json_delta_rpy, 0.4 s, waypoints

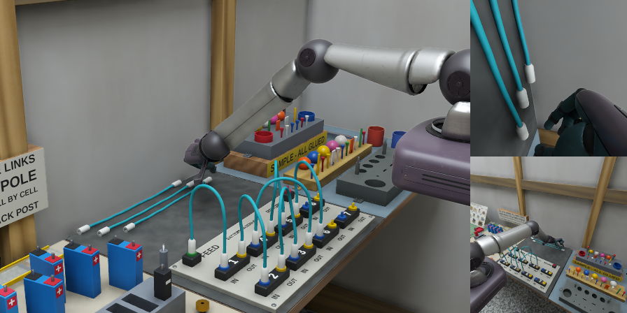R 787 -156 50, 8 -76 -64, 100 7 4, 12, tips 15 28 124, 15 66 125, 7 44 74, -10 41 66, -21 39 59. Base. Camera -197 1218 714, 51 -79 -35, -83 -55 3

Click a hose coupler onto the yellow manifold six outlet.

{"arm": {"position": {"x": 3.3, "y": 2.2, "z": -8.0}, "rotation": {"roll": -0.2, "pitch": 2.1, "yaw": -0.3}, "thumb": {"thumb_x": -0.1, "thumb_y": 0.1, "thumb_z": 0.0}, "index": {"index_x": 0.7, "index_y": -0.7, "index_z": -0.7}, "middle": {"middle_x": -0.3, "middle_y": -0.8, "middle_z": -0.8}, "ring": {"ring_x": 0.0, "ring_y": 0.0, "ring_z": -0.1}, "little": {"little_x": 0.3, "little_y": -0.1, "little_z": -0.6}}, "base": {"forward": 0.7, "left": 0.1, "turn_left": 0.0}}
